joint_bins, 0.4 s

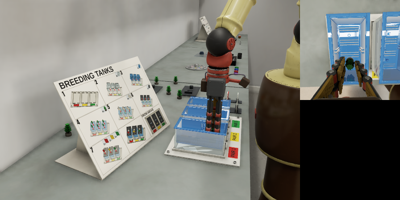R joints -53 16 35 94 0 34 53, 354 430 81, 0 0 -100, 0 -100 0, 26. Torso joints 277. Base. Camera 299 1265 479, 29 -89 -34, -95 -31 -1

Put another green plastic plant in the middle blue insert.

128 123 126 130 128 133 128 55 128 128 128 128
